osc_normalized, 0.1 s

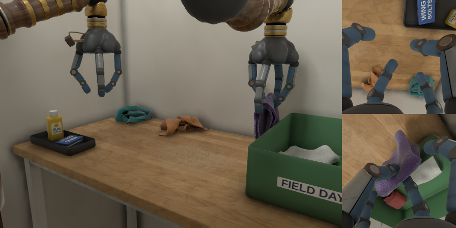R 663 -302 172, 0 1 -100, -6 -100 -1, 7, tips 0 -12 180, 72 0 179, 1 15 180, -90 0 179. L 478 179 198, 0 -1 -100, -71 70 0, 40, tips 0 42 179, 70 0 179, 0 -17 179, -69 0 179. Base. Camera -181 -481 339, 83 50 -25, 52 -86 0

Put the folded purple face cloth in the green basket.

[0.000, -0.076, -0.016, 0.012, -0.001, 0.001, 1.00, 0.000, 0.000, 0.000, 0.000, 0.000, 0.000, 0.000, 0.000, 0.000, 0.000, 0.000, 0.000, 0.000, 0.000, 0.000, 0.000, 0.000, 0.000, 0.59, 0.000, 0.000, 0.000, 0.000, 0.000, 0.000, 0.000, 0.000, 0.000, 0.000, 0.000, 0.000, 0.000, 0.000, 0.000]
